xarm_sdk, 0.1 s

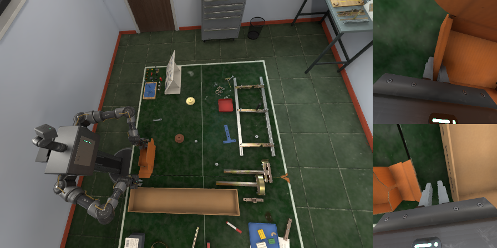R 472 -226 86, 20 -1 -98, -3 -100 0, 15. L 482 136 24, 21 -1 -98, -4 -100 0, 9. Base. Camera 1056 -253 1584, -10 37 -93, 99 0 -10
right.set_servo_cartesian([471.8, -225.5, 86.2, 179.9, -11.8, -1.7])
right.set_gripper_position(117)
left.set_servo_cartesian([482.2, 136.2, 24.0, 180.0, -12.1, -2.0])
left.set_gripper_position(70)
base.move(0.0, 0.0, 0.0)

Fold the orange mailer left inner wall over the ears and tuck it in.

right.set_servo_cartesian([471.0, -225.0, 86.5, 179.9, -11.7, -1.8])
left.set_servo_cartesian([482.3, 136.4, 22.9, 180.1, -12.0, -2.1])
left.set_gripper_position(0)
